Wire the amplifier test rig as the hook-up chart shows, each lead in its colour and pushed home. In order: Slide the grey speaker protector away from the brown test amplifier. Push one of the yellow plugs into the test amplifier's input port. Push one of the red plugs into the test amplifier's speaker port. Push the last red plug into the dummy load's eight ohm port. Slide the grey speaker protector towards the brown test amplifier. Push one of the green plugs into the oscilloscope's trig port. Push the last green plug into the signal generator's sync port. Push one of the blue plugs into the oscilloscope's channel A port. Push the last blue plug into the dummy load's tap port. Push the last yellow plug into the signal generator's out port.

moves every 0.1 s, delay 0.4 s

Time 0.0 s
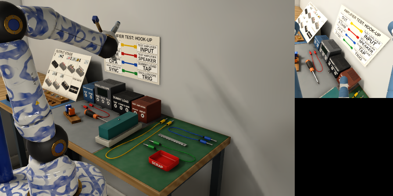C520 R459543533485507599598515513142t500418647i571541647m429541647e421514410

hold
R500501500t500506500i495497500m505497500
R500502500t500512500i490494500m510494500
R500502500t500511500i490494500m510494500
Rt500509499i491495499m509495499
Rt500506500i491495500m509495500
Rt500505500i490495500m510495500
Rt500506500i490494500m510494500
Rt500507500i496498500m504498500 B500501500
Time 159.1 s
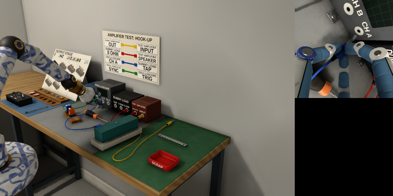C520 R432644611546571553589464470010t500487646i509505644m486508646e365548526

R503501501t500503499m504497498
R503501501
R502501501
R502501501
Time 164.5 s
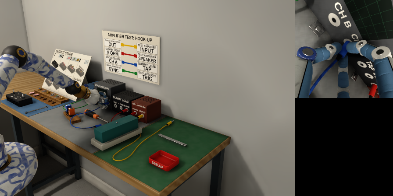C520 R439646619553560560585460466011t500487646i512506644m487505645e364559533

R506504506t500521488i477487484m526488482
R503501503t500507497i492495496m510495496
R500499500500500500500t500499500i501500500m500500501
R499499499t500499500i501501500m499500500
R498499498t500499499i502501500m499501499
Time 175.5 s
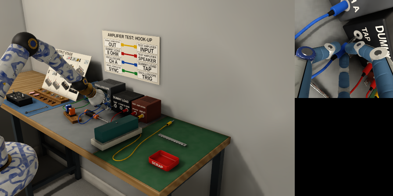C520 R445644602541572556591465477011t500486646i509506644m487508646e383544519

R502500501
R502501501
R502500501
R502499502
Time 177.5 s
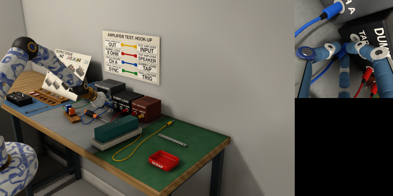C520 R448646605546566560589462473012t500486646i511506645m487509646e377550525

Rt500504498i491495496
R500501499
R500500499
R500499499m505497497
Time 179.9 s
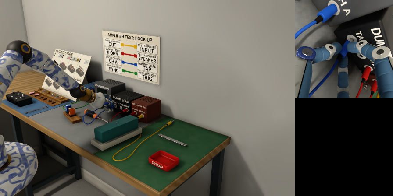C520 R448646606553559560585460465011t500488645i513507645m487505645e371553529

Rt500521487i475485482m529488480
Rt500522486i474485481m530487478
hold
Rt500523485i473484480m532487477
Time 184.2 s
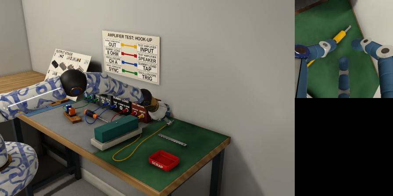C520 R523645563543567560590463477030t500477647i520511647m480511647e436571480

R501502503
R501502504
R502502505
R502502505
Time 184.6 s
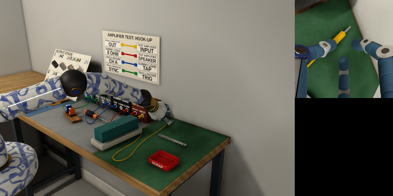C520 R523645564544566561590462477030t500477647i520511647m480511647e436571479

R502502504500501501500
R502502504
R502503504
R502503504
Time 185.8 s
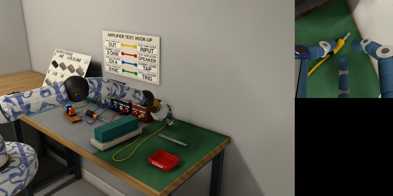C520 R525648569543567560590463476030t500477647i520511647m480511647e436578486

R501505501
R500504501
R500504501
R500504500
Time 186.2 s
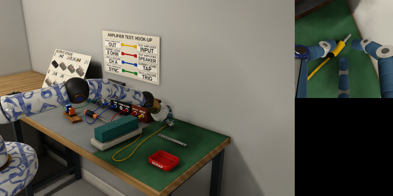C520 R526650570544567560589463475030t500477647i520511647m480511647e436580487

R500504500
R501503500
R501504500
R500506500
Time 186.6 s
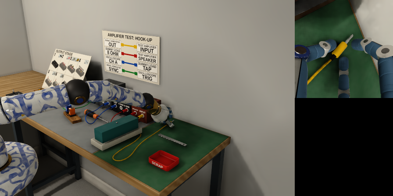C520 R526652571545567560589463475030t500477647i520511647m480511647e436582488

R500500500t500498501
hold
Rt500497501
Rt500497501
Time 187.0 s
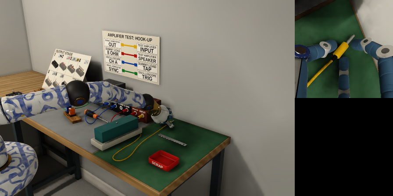C520 R526653571545566560589463475029t500479646i520511647m480511646e436583488

hold
Rt500497501
Rt500501501i497499500m502499500
R500501500t500504500i495498500m504498500
R500502500t500504500
R501502500t500505500i495497500m504498500
R501502500t500501500i498499499m501499499
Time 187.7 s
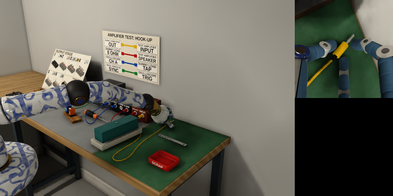C520 R526652571545567560589463475029t500478646i520511647m480511646e436583488

R500502500t500503499i494496497m506497498
R500503500t500504499i494496497m506496498
Rt500504499i494496498m506496498
hold
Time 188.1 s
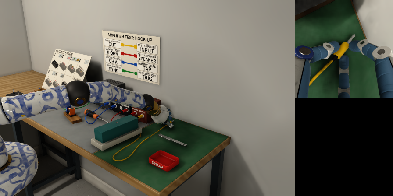C520 R526653571544567560589463475018t500484646i515509647m485509646e436583488

R500499500t500503499m505495497
R500496500t500503499i498499499
R500493500i499500500m504495498
R500490499t500502499i502501501m501496499
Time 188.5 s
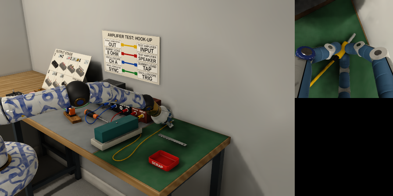C520 R526653571545567560589463475010t500486645i509505644m487509646e436584488

R500488499
R500486500
R500484501
R500484500
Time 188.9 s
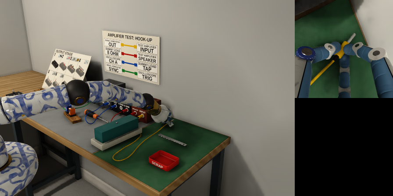C520 R526652571544567560589463475009t500486646i507504643m488509645e436583488

R500490500
hold
hold
hold
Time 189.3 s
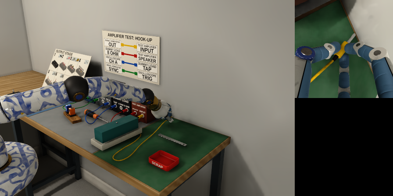C520 R526645571545567560589463475011t500485646i509505644m487508646e436579488

R499495499
R499490499
R499482499
R499475499500501500500
R497466499501501500500m501496499
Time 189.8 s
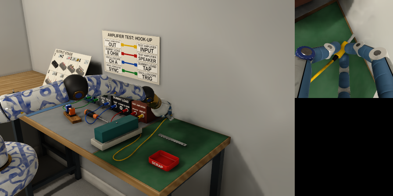C520 R526644571545567560589463475011t500485646i509505645m487508646e435578488

R497459498501501500500
R497452497501501499500
R496447498501501499500
R495445499501502499500
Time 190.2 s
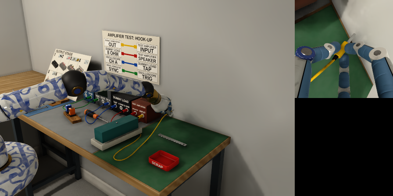C520 R526637570545567560589463474011t500485646i509505645m487508646e434573487

R493444501501502499500
R490444504502501499500
R488445506502501499500
R485445509502501498500
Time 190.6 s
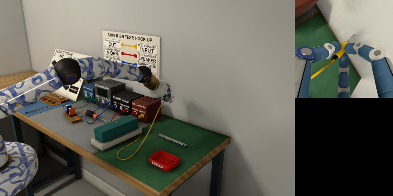C520 R525617569547565560588462472011t500485646i509505645m487507646e430561486

R482446512502501498500
R479447514502501498500
R478448516502501498500
R475452518502501499500
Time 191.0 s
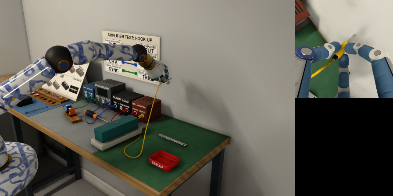C520 R521593571549563560587461469011t500485646i509505645m486507646e423550486

R472458520502501499500
R469467522501501499500
R466475524
R461484529
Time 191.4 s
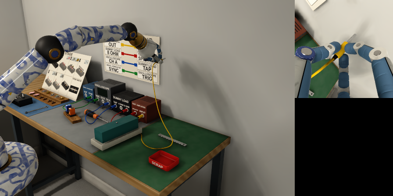C520 R513570577552559561585460467011t500485646i509505645m486507646e415543489

R458493531
R455500533
R452506535499500501500
R452510534498500502500
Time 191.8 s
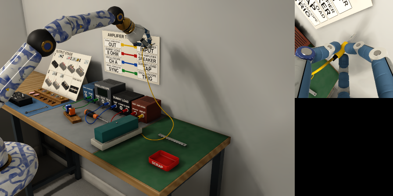C520 R499555586553558562584459465011t500485646i509505645m486507646e407538494

R453511532
R454515529499500502500
R453520527498500502500
R455526524497500502500
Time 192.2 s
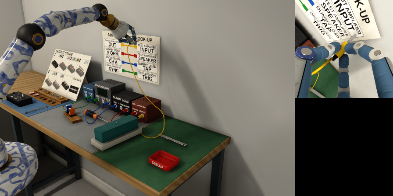C520 R480555600553558561584459465011t500485646i509505645m486507646e396534500

R456530521497500502500
R457534517498500502500e482500508
R457537515498500503500e482501508
R457539514497500503500e481503511
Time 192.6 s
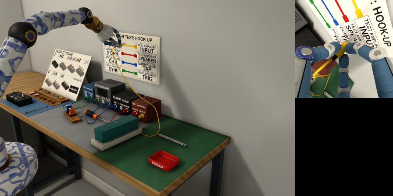C520 R462560612552561560585461466011t500485646i509505645m486507646e386533506

R457541514497500503500
R458541514497500503500
R458540514497500502500
R458540514497500502500
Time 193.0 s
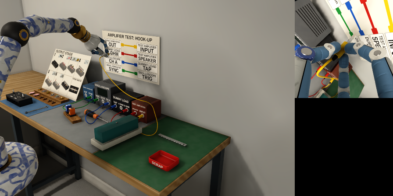C520 R444574620551564558586462467011t500485646i509505645m486507646e378533510

R459539513497500503500
R462539513
R464539513499500501500
R468538513
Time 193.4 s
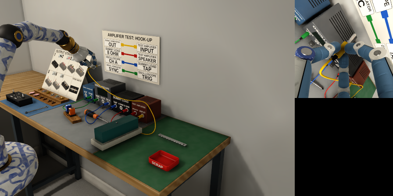C520 R423593627548569554588464469011t500485646i509505645m486507646e369537516

R471537513501500500500
R474537512502500499500
R477536512502500498500
R481535512502501498500
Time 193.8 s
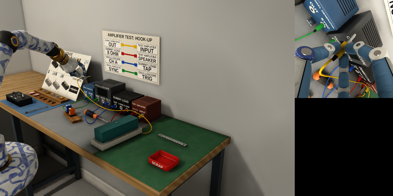C520 R406611633546572552589465470011t500485646i509505645m486507646e360544523

R486533512502501498500
R490529510502500499500
R494524509502500499500
R497519507
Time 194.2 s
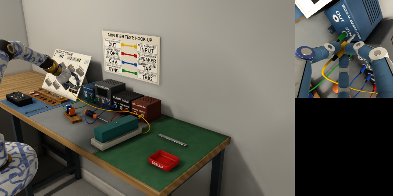C520 R395627638547570553588464469011t500485646i509505645m486507646e351554530

R500514505
R502509503
R502505502
hold
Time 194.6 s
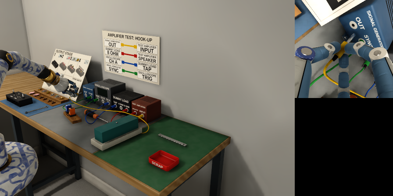C520 R390640643549568555587463467011t500485646i509505645m486508646e347565535

hold
R500500500
hold
hold
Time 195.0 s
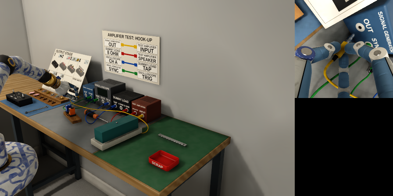C520 R390644645550567555587463467011t500485646i509505645m486507646e347569536

R502499502501500499500
R504498504
R504499505501500498500
R504498505
R503499505502500499500
R504499505502500499500
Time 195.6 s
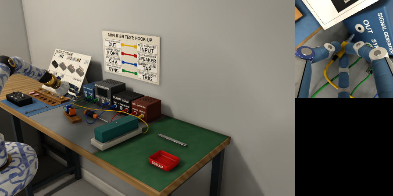C520 R391644645550567555587463467011t500485646i509505645m486507646e347570537

R504500503
R504500502
R503500502
R502501502
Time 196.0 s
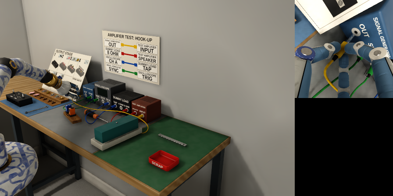C520 R392644648551565557586462466011t500485646i509505645m486507646e348572537

R502502501
R502501501
R502500501
R502500501
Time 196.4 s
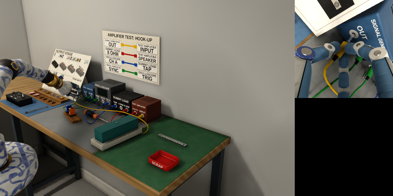C520 R394644649552564557586462466011t500485646i509505645m486507646e349574538

R502500501
R502500502
R502500502
R502499502
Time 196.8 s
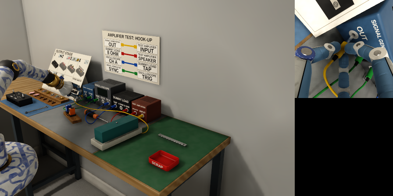C520 R395645649552564557586462466011t500485646i509505645m486507646e350575538

R502499502
R502499502
R501499502
R501499502
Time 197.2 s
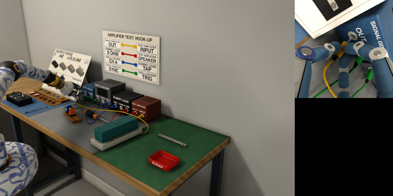C520 R395645650552564557586462466011t500485646i509505645m486507646e351576539

hold
hold
R501500500
hold
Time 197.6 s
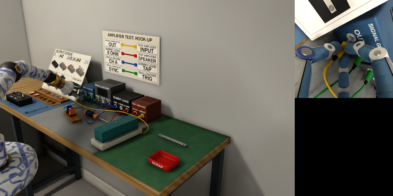C520 R396644651552564557586462466011t500485646i509505645m486507646e352577539

R501501500i499500500m503498499
R501505500501499499500t500501500i499500500m501499500
R501510499502499498500t500499500i501500500m499500500
R500510498503500497500t500498500i502501500m499500500
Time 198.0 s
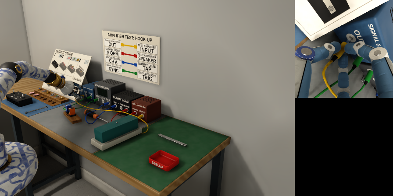C520 R396644651552564557586462466011t500485646i509505645m486507646e352577539

R498509497502500497500t500498500i503501500m498500500
R498507497501499499500t500498500i501501500m497501500
R498505497t500498500
Ri497498498m499501500
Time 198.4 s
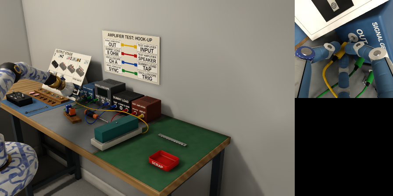C520 R396646651552562559585461466013t500484646i510505645m486508647e351578539

Ri495498498
Rt500502500i499500499m503500500
Rt500504500i499500500m505498500
Ri499500500
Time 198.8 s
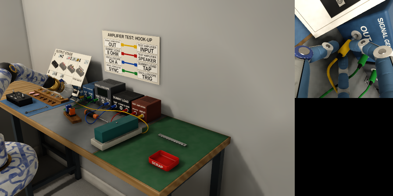C520 R395648650553560560585460466022t500482646i517509647m483509646e347578539

Rt500504500i500501500m504498500
Rt500501500i499500500m501500500
Rt500502499i494497498m504498498
Rt500504498i492495497m506496496
R500499500
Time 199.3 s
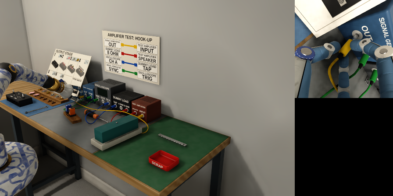C520 R395648650553560560585460466018t500485646i518510647m487508647e346578539

R500498499
R500497499
R500497500i493497497
R500498500t500502499i496499499m503499499
hold
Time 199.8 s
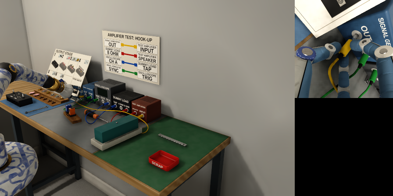C520 R395648650553560560585460466015t500486646i518510647m489506646e346578539

Ri497499499
Rm503498499
Rt500504498i495497497m505496497
Rt500510495i487493493m513492492
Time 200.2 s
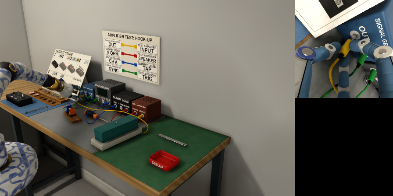C520 R395647650553560560585460466014t500486646i516509646m489506646e346577539

R501500501t500512494i484491491m515490490
Rt500513494i483491491m516490490
R501502501t500513493i483490490m517490489
R503502503t500514492i483490490m518490488
R505502505i482489490m519489487
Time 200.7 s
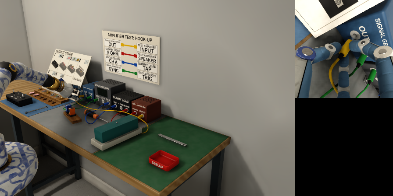C520 R395647650553560560585460466014t500487646i516509646m489506646e347577539

R507502506t500515491i481489489m520489486
R509503507t500516491i481488489m521489486
R510503509t500517490m523489485
R511503510t500518490i479487486m524490484
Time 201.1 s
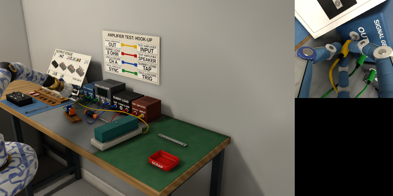C520 R395646650553560560585460466011t500488645i514508645m489505645e347577539

R511504511t500519489i478487486m526490483
R512504511
R512504510t500520488i480487487m530491481
R512505509t500521487i481487487m532491479
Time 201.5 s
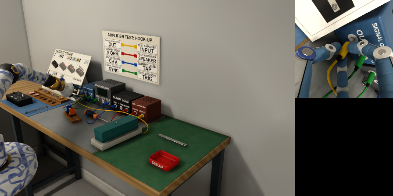C520 R396646652553560560585460465011t500487645i513508644m488502645e349580539

Ri480486487m534490477
hold
Rt500522486i479484485m536490475
hold
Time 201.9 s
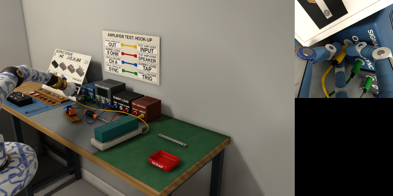C520 R399646655553560560585460466011t500488645i508507641m483500646e353584541

Rt500523485i478484483m537489473
R506504503t500524484i477483482m538489472
R506503503i476483481m539488471
R507503504t500525483i476482480m540488470
R508503505m540488469
